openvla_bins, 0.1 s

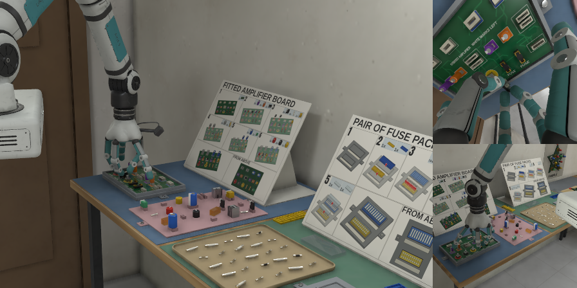R -260 72 1950, -3 97 25, -87 10 -49, 16, tips 0 -14 146, 100 -33 139, 11 14 146, -9 13 145, -101 -33 138. Base. Camera 650, 0 -96 -27

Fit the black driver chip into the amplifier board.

127 129 122 128 146 133 22 128 128 128 128 128 128 128 128 128 128 128 128 128 128 128 128 128 128
